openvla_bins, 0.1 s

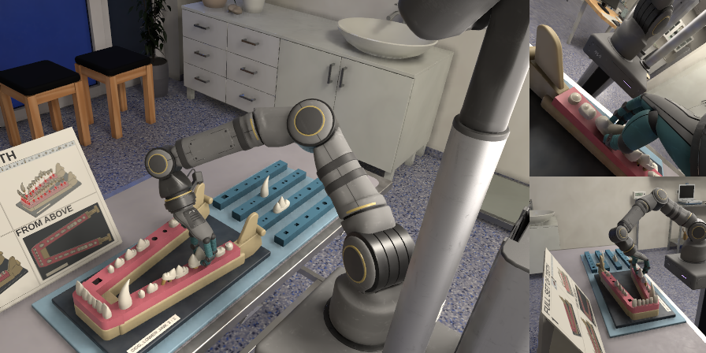R -134 169 1023, -7 84 54, 69 43 -58, 17, tips 12 23 104, 20 53 105, 5 54 105. Base. Camera 1608, 7 -84 -54

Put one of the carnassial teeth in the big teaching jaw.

128 129 129 128 128 128 9 128 128 128 128 128 128 128 128 128 128 128 128
